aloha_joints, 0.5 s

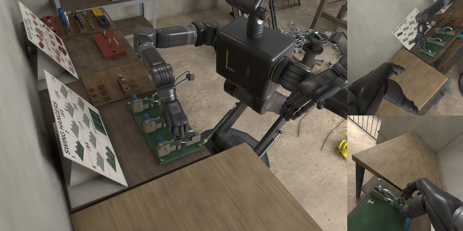R joints 106 20 -86 87 100 -60 -8, 520 60 87, 0 -1 -100, 26 97 -1, 17, tips 14 31 124, 24 63 125, 6 63 125, -10 40 66, -21 39 59. L joints 127 80 -54 108 114 -109 12, 326 366 311, 0 0 -100, -87 49 0, 96, tips 15 12 123, 21 -106 124, 4 -106 125, -13 -107 122, -28 -104 102. Torso joints 171. Base. Camera 999 546 861, -48 -52 -71, -75 67 2
[2.221, 1.402, -0.950, 1.890, 1.997, -1.898, 0.206, 1.00, 0.015, 0.012, 0.123, 0.021, -0.106, 0.124, 0.004, -0.106, 0.125, -0.013, -0.107, 0.122, -0.028, -0.104, 0.102, 1.858, 0.345, -1.495, 1.522, 1.748, -1.054, -0.139, 0.18, 0.014, 0.031, 0.124, 0.024, 0.063, 0.125, 0.006, 0.063, 0.125, -0.010, 0.040, 0.066, -0.021, 0.039, 0.059, 0.171, 0.000, 0.000, 0.000]

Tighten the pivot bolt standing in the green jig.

[2.220, 1.404, -0.951, 1.892, 1.998, -1.897, 0.206, 1.00, 0.015, 0.012, 0.123, 0.021, -0.106, 0.124, 0.004, -0.106, 0.125, -0.013, -0.107, 0.122, -0.028, -0.104, 0.102, 1.775, 0.037, -1.344, 0.892, 2.089, -1.660, -1.373, 0.18, 0.014, 0.030, 0.124, 0.024, 0.064, 0.125, 0.006, 0.063, 0.125, -0.010, 0.040, 0.066, -0.021, 0.040, 0.059, 0.172, 0.000, 0.000, 0.000]
